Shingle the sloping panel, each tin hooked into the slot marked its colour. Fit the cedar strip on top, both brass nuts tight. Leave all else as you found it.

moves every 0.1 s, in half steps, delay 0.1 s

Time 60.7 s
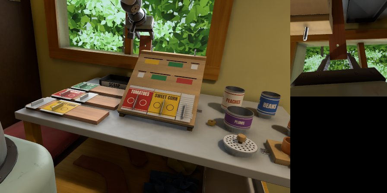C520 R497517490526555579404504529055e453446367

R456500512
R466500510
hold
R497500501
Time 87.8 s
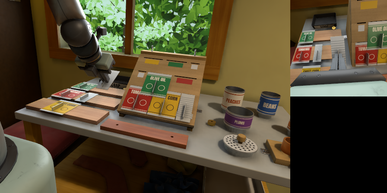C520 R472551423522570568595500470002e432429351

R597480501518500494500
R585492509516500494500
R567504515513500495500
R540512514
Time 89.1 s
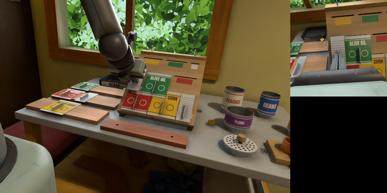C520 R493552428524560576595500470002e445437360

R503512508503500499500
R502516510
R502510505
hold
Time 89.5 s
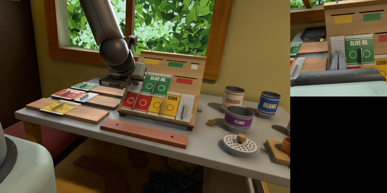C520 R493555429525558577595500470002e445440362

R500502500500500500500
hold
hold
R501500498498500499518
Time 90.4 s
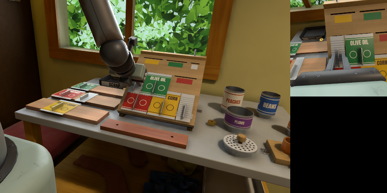C520 R494555429525558577595500470020e445440362

R491478485500500500506e491480481
R474472485497500501500e484470472
R456472490492500503500e473464465
R432484506485500505500e462470467
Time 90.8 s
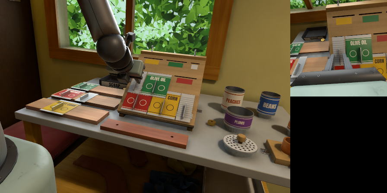C520 R490550426525560576595500470026e441434356

R413498522480500507500e454482476
R404506533480500507500
R402510537480500507500
R403516535477500508500
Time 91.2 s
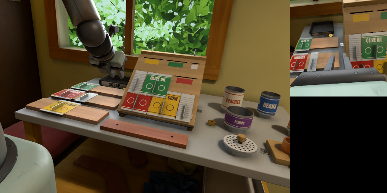C520 R471550431521571567595500470026e431431353

R403518535477500508500
R404520533480500507500
R404524533480500507500
R406528534480498507500
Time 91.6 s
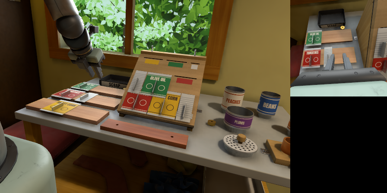C520 R449554439518582554595500470026e423435354

R408532533480498507500
R408534533480500507500
R411536532480500507500
R426540527482500506500
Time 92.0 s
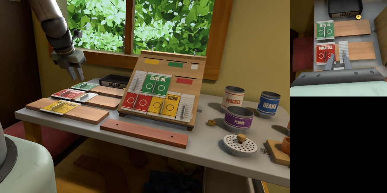C520 R429561446513590541595500470026e417444361

R444540520487500505500
R465534511
R487524505497500501500
R497512501
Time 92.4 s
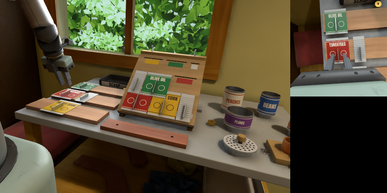C520 R418569450511594533595500470026e415452365

hold
hold
R500500500
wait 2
R501508503
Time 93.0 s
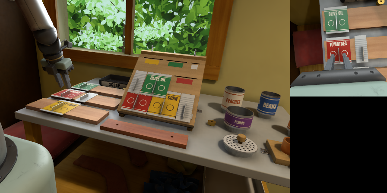C520 R418570450511594533595500470026e415452366

R503518503
R503528503
R501530503
R501526503
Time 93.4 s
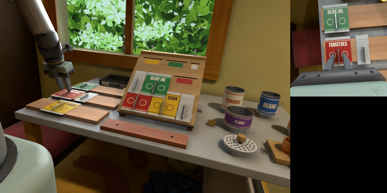C520 R418576450511594533595500470026e415456368

R499516502
hold
R500502500
R500500500500500500474
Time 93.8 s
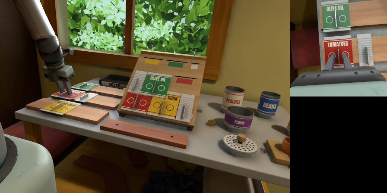C520 R418578451511594533595500470026e414457369

hold
hold
hold
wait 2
R500486500
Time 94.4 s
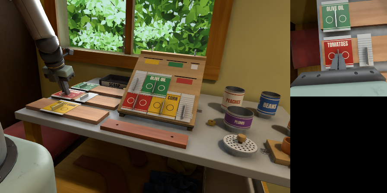C520 R418578451511594533595500470002e414457369

R503468499
R518448494503500499500
R536436487507500499500
R559438477510500498500
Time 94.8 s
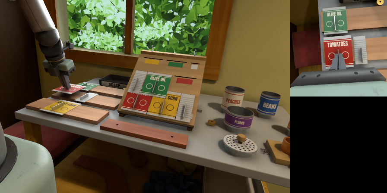C520 R422568449511593535595500470002e417449364

R579446472510500496500
R588452470510500496500
R589454468512500496500
R589456468512500496500
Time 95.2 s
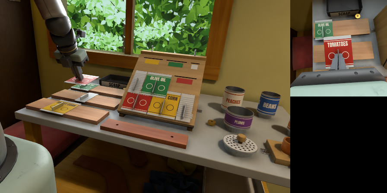C520 R440556443513589543595500470002e426437357

R589456468513500495500
R589456468513500495500
R590458466512502496500
R592462467512500496500
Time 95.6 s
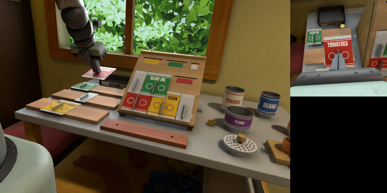C520 R460547436516584552595500470002e436428349

R592468467513500495500
R594476466515500495500
R595484464515500495500
R597494465515500495500e559494483
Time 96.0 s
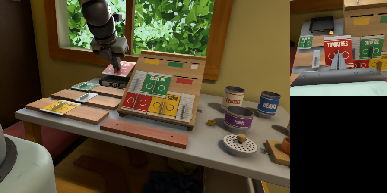C520 R481541428519577561595500470002e450423343

R597502465515500495500
R597508465513500495500
R598510463513500495500
R598510463515500495500
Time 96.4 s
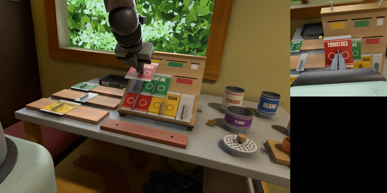C520 R502543420522570569595500470002e464424341

R597512465515500495500
R596512467515502495500
R594514468515502495500
R583520478512500496500
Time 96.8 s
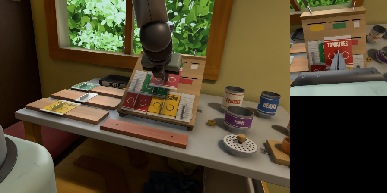C520 R524545413524561576595500470002e478429341

R567526491508500497500
R540526504505500498500
R518520510
R503510508
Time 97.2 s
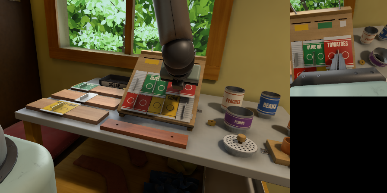C520 R534551413525557579595500470002e487436344

R499504502
hold
hold
R500504504
R503508508
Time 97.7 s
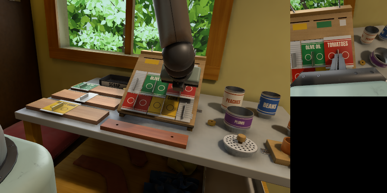C520 R534551413525557578595500470002e487437345

R503510508
R502510505e497510512
R501512507503500499500
R502514510
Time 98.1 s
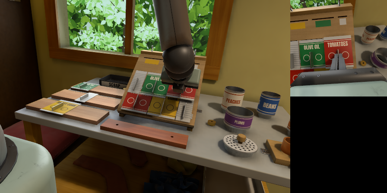C520 R534553415525557579595500470002e487439347

R504510506503500499500
hold
hold
hold
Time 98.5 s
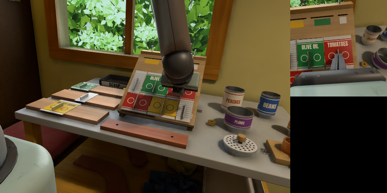C520 R535555416525555580595500470002e488441348

R500500500500500500518
hold
hold
hold
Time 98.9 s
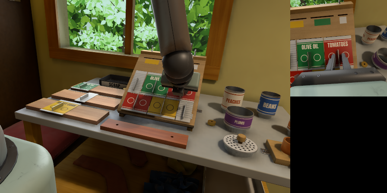C520 R535555416525555580595500470020e488441348

R498494495
R495482487
R481474479497500501506
R459474479493500501500
R433484485490500504500
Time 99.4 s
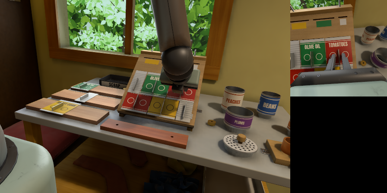C520 R531551413525556579595500470026e484435345

R409498495485500505500
R396510500482500506500
R392516505482500508500
R394518505480500507500
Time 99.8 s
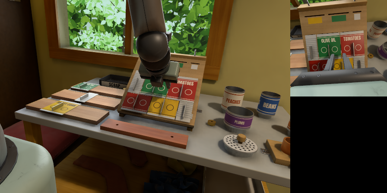C520 R511551411523566572595500470026e471429345

R394518505481500505500
R392518505482500506500
R394518504482500506500
R394518504480500507500
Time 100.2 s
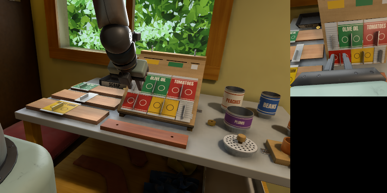C520 R488555412520576562595500470026e456427347

R392518505480500507500
R394516505482500506500
R394516505482500506500
R392516505482498506500
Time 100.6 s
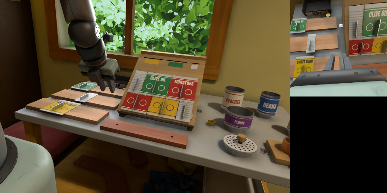C520 R464559413516585550595500470026e439427348

R392516505482498508500
R394518504482500508500
R394518504481500505500
R401522504483500504500
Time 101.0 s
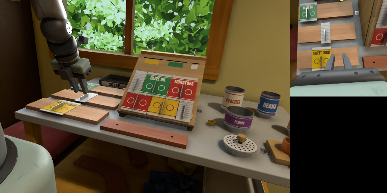C520 R441563414512592538595500470026e423430348

R417528502485500505500
R445530503490500504500
R471528503
R489520500
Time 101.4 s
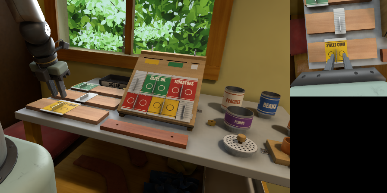C520 R425569414509595529595500470026e414436351

R498508499
hold
hold
hold
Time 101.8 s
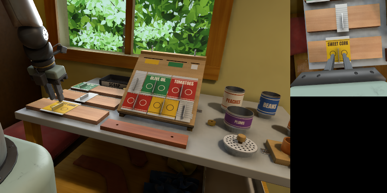C520 R424570414509595529595500470026e414436352

R501508503
R500518504
R500526504
R501532503
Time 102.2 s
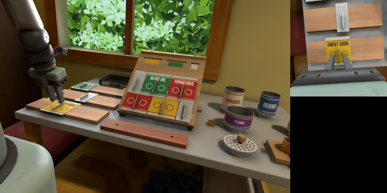C520 R424574415509595529595500470026e414439354

R501526503
R502516501
R500508500
hold
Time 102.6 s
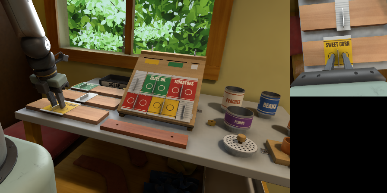C520 R424578415509595529595500470026e414442357

hold
R500498500498502499474
hold
R500500500500500500500
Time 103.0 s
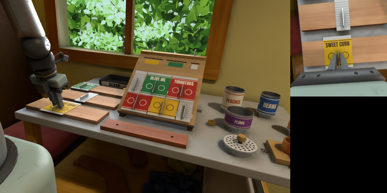C520 R424578415510595528595499469002e413442357

hold
hold
hold
R500484500
R502466501
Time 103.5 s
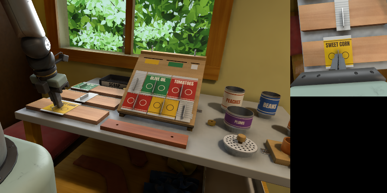C520 R424578415509595528595500469002e414441356

R520446504504500500500
R542434509510500498500
R565432516513500495500
R582440521518500494500
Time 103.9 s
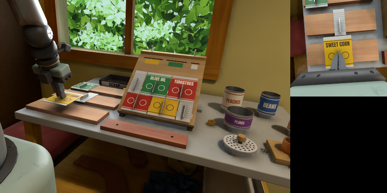C520 R431565417510594533595500470002e419432349

R592446523520500493500
R597448523520500493500
R596450525520500493500
R598452524520500493500
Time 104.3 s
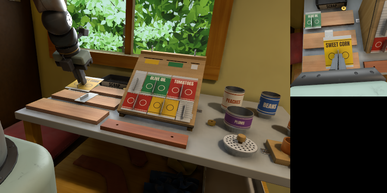C520 R451553422515587546595500470002e432426346

R598454524523500492500
R598458524523500492500
R602464525523500492500
R604466526523500492500e564500498
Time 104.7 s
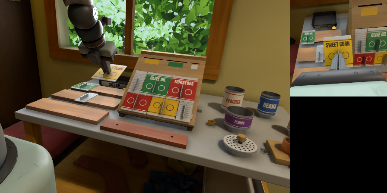C520 R473543427519578560595500470002e447423343

R601468527522500494500e561504499
R600472526522500494500e562510502
R590486529520500493500e556518511
R572498530515500495500
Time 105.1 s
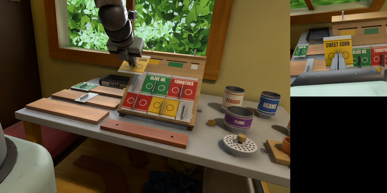C520 R495537434523566572595500470002e460426344

R544508525508500497500
R517514516
R503512508
hold
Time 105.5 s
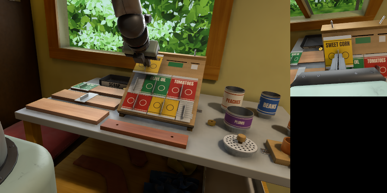C520 R503539438524561575595500470002e465429348

R500500500
hold
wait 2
R501504503502500501500
R501508507
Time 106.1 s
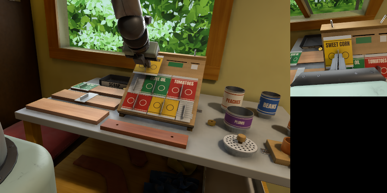C520 R503539439524561575595500470002e465430348

R503510508
R501510507
R501512507503502499500
R503514508
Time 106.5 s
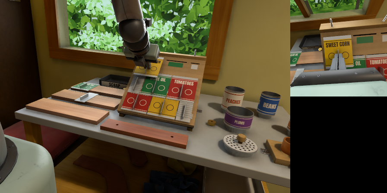C520 R504542440524561576595500470002e465432351

R502510505503500499500
hold
R500500500
hold
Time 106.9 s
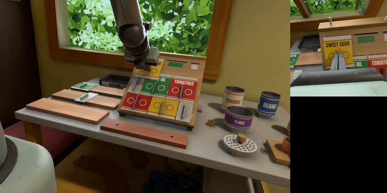C520 R504543441525559577595500469002e465433352

R500500500500500500518
hold
hold
hold
